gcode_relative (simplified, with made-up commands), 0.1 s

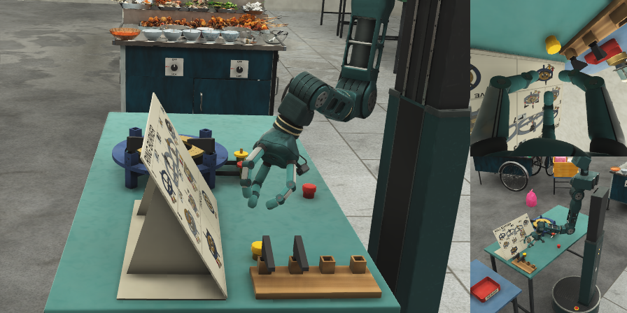R 432 251 110, 51 51 -70, 0 81 59, 40, tips 0 -28 152, 24 14 153, -24 14 152. Base. Camera 848 1333 614, -30 -89 -34, -95 30 5

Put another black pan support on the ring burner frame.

G91 G1 X-2.6 Y13.1 Z-0.4 A-4.7 B0.9 C6.7 S39.6
